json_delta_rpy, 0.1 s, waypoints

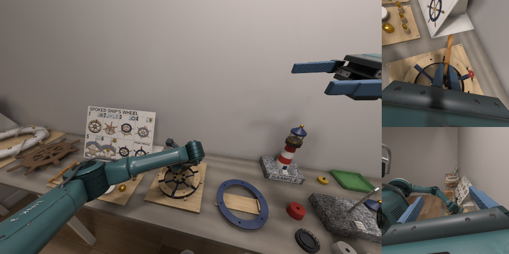R 373 -246 486, 19 98 -7, 97 -18 13, 110. L 543 71 71, 44 45 -78, 72 -70 0, 11. Base. Camera 120 -2 526, 86 -2 -51, -2 -100 0

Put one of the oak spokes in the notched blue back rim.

{"right": {"position": {"x": 0.0, "y": 0.2, "z": -0.7}}, "left": {"position": {"x": 0.0, "y": 0.0, "z": -10.0}, "rotation": {"roll": -0.4, "pitch": 0.0, "yaw": -0.3}, "grip": 0.00}, "base": {"forward": -0.5, "left": 0.2, "turn_left": 0.0}}
